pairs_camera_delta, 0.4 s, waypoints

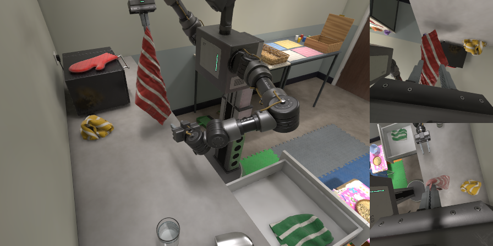R -168 -416 969, 19 95 25, -91 26 -32, 2. L -32 9 986, -40 -30 86, -91 26 -33, 40. Camera 1739, 0 -78 -63

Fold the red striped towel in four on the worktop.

R: position x=-2 y=+0 z=-1 rotation rx=+1.9 ry=+7.0 rz=+2.2 grip=-2 | L: position x=+0 y=+0 z=+0
